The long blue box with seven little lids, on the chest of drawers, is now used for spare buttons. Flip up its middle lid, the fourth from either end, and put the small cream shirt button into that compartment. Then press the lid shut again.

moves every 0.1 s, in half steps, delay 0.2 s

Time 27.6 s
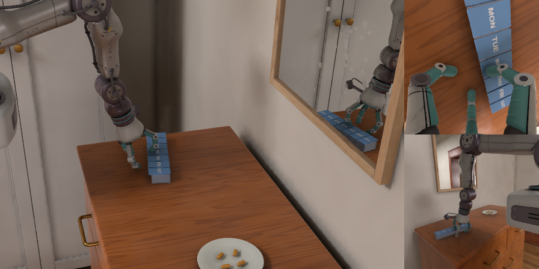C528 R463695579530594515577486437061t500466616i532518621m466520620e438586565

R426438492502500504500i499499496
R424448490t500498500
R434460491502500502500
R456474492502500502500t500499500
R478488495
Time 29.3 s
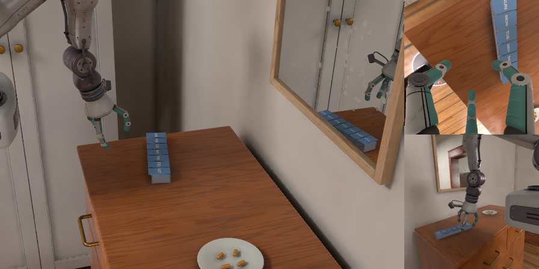C528 R445679578526595517577490437074t500456623i538522624m462522623e427567566

done
